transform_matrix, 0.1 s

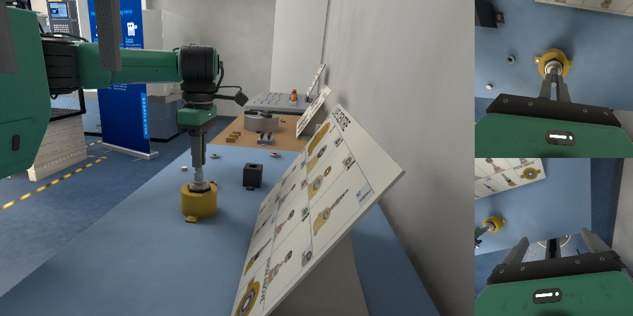R 446 -101 341, 0 -1 -100, 0 -100 1, 110. L 428 258 126, 0 1 -100, 0 -100 -1, 11. Base. Camera 665 -331 345, -23 92 -32, 97 26 4
right matrix: 1.000 -0.001 0.004 0.446 -0.001 -1.000 -0.006 -0.101 0.004 0.006 -1.000 0.341; gripper: 0.110
left matrix: 1.000 0.002 0.000 0.428 0.002 -1.000 0.009 0.258 0.000 -0.009 -1.000 0.126; gripper: 0.011
base: 0.000 0.000 0.000

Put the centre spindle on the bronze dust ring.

right matrix: 1.000 -0.001 0.004 0.446 -0.001 -1.000 -0.007 -0.100 0.004 0.007 -1.000 0.341
left matrix: 1.000 0.002 -0.001 0.427 0.002 -1.000 0.009 0.259 -0.001 -0.009 -1.000 0.125; gripper: 0.036
